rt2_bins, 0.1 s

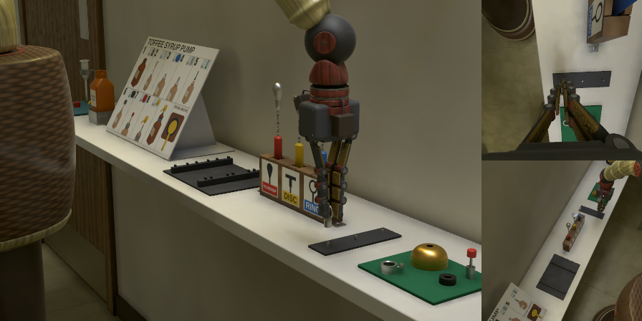R 326 -619 77, 1 0 -100, 97 -26 1, 4. Camera -669 -1382 482, 69 67 -25, 70 -72 -1

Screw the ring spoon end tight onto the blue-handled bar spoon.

0 134 135 144 128 128 128 254
